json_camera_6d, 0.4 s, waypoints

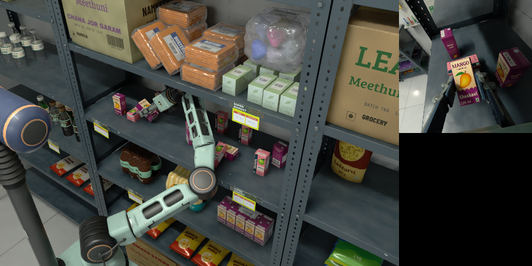R -210 -95 1525, -62 24 75, 59 -49 64, 41. Base. Camera 2021, -1 -80 -59
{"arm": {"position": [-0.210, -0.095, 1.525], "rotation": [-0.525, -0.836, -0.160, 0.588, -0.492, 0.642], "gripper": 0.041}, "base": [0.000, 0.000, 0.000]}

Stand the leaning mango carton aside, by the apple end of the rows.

{"arm": {"position": [-0.148, -0.061, 1.419], "rotation": [-0.238, -0.941, -0.242, 0.851, -0.322, 0.415], "gripper": 0.040}, "base": [0.000, 0.000, 0.000]}
